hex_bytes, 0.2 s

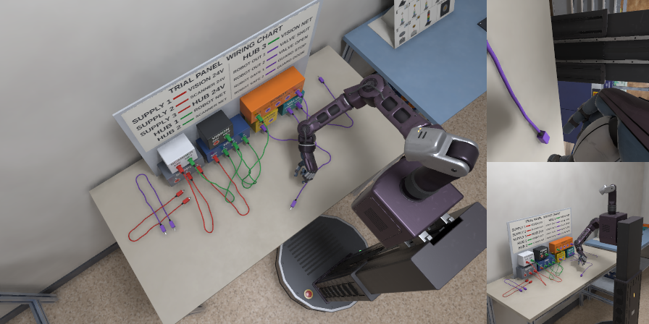R 211 1245 449, -50 73 -46, 69 1 -73, 16, tips 13 19 104, 13 60 105, 6 37 62, -8 33 56, -18 33 50. Base. Camera 1322, -1 92 38, 100 1 0

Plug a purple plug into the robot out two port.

78B8DE9116D27FE6E0CA8800800800800800800800800800800800800800800800800800800
